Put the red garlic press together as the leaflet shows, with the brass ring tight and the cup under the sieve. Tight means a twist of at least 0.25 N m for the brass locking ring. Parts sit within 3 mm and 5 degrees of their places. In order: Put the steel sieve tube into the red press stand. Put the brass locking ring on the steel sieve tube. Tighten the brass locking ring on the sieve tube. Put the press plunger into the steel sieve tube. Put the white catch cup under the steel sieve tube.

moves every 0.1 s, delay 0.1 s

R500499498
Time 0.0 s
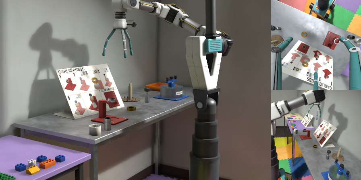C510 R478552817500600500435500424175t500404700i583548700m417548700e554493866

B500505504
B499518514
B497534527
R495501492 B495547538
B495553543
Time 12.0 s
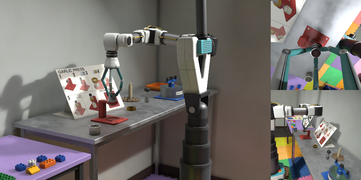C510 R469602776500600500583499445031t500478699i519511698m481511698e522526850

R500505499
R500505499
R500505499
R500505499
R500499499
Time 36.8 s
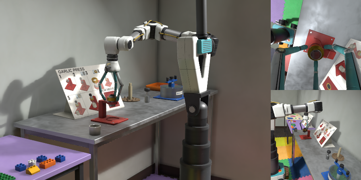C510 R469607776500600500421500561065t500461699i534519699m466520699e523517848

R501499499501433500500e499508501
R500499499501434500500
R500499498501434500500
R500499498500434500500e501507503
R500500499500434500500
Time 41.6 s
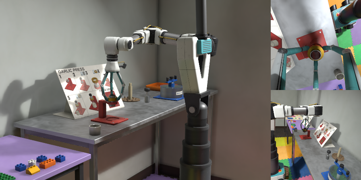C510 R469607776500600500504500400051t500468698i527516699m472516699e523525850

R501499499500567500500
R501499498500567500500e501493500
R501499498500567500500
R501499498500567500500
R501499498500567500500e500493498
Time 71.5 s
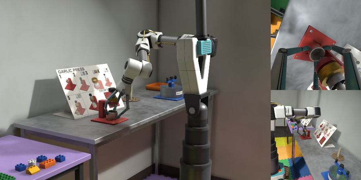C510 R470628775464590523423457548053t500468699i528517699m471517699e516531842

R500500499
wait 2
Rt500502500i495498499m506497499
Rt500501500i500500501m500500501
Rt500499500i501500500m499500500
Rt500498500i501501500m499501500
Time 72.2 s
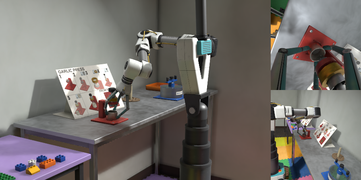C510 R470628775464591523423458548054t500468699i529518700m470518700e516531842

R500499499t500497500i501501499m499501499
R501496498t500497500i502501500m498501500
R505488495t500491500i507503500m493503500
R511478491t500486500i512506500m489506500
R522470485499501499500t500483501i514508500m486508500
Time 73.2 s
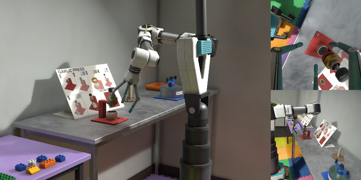C510 R484614766470594519421465550103t500442700i550529700m450529700e516522841

R534471477493500488500
R527477481495500492500
R517486487
hold
hold
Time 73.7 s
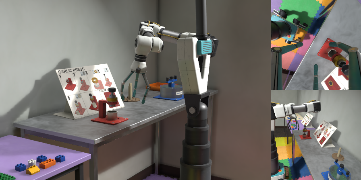C510 R498603757484598509417482552103t500442700i550529700m450529700e517518841

hold
hold
hold
R501500499
hold
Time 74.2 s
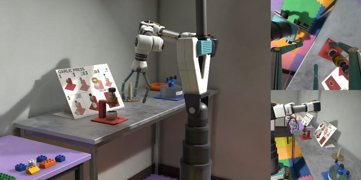C510 R499602757485598509417482552103t500442700i550529700m450529700e517518840

hold
hold
hold
hold
hold
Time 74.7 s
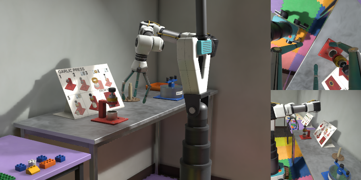C510 R499603757485598509416482552103t500442700i550529700m450529700e517518840

done
